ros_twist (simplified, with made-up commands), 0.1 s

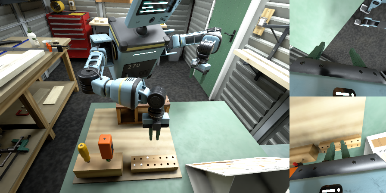R 639 -188 921, 18 -8 -98, 40 92 0, 19. L 417 261 997, 0 0 -100, -100 -5 0, 80. Base. Camera 941 -423 1461, -68 39 -63, 47 88 4

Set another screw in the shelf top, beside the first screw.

right_twist: {linear: {x: 0.124, y: -0.149, z: -0.089}, angular: {x: 0.00, y: 0.00, z: 0.00}}
right_gripper: {position: 0.019}
left_twist: {linear: {x: 0.000, y: 0.000, z: 0.000}, angular: {x: 0.00, y: 0.00, z: 0.00}}
left_gripper: {position: 0.080}
cmd_vel: {linear: {x: 0.000, y: 0.000}, angular: {z: 0.00}}
